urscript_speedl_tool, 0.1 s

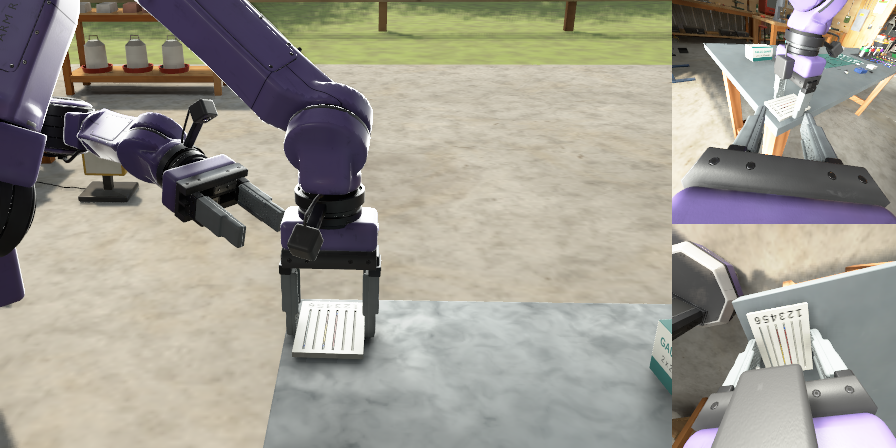R -8 399 661, 0 100 0, 100 0 -6, 71. L -96 332 768, 71 24 -67, -69 0 -73, 50. Camera 411, 0 40 92, 100 1 0

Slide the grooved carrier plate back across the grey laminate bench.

speedl(in_tool([0.002, 0.030, -0.040, -0.02, 0.00, 0.35]), a=5) # right
rq_move(76) # right
speedl(in_tool([0.000, 0.000, 0.000, 0.00, 0.00, 0.00]), a=5) # left
rq_move(119) # left
